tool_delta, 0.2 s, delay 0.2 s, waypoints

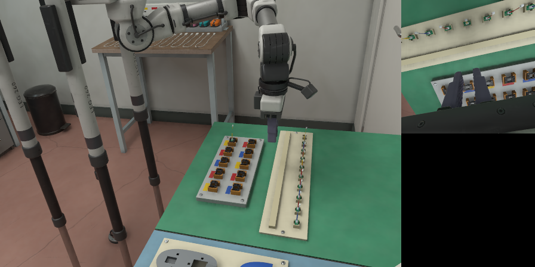R 147 453 757, 0 100 1, -29 1 -96, 18. Base. Camera 1346, -4 50 87, 100 8 0

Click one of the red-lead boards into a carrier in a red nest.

R566550506499500500500
